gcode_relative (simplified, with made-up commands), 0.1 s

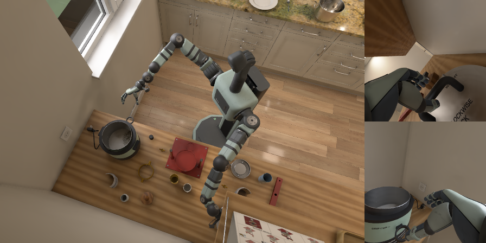R 644 -276 273, 44 48 -75, 87 -42 25, 76, tips 13 -5 104, 18 84 105, 4 84 105, -11 84 102. L 401 661 94, -30 35 -89, 56 -68 -46, 42, tips 13 -12 105, 17 -66 105, 4 -67 105, -11 -68 103. Base. Camera 649 447 1527, -18 -33 -93, -88 47 0

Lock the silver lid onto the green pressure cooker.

T2 G91 G1 X-1.3 Y2.0 Z-6.7
